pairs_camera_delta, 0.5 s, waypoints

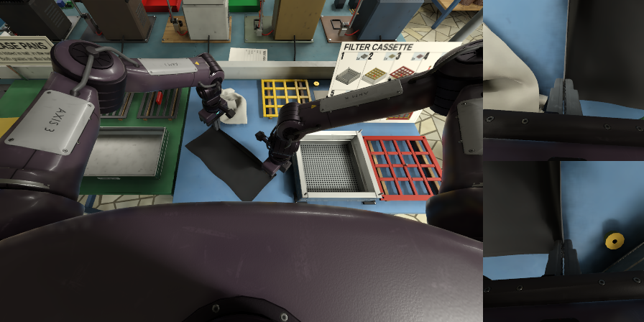R 117 37 690, -1 42 91, 67 -67 32, 2. L -106 -149 778, 0 43 90, -67 67 -31, 2. Base. Camera 666, 0 -42 -91

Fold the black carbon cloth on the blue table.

R: position x=+3 y=-7 z=-11 rotation rx=+0.2 ry=+0.2 rz=-0.1 grip=+28 | L: position x=+1 y=-7 z=-12 rotation rx=+0.3 ry=+0.0 rz=+0.0 grip=+28 | base forward=+0 left=+0 turn_left=+0.0
